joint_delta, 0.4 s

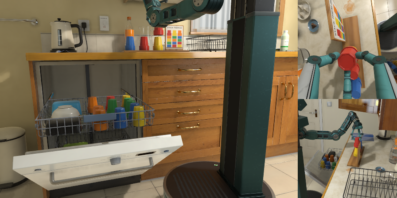R joints 63 79 70 -53 -107 -162, 215 -545 1099, -28 -16 -95, 46 84 -28, 45, tips 0 -31 152, 28 16 152, -25 15 152. Torso joints 485. Base. Camera 440 983 890, -10 -98 -19, -99 11 -1

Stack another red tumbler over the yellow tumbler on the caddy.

R516489518540477519485t500510497i488491495m512493495 B500500500
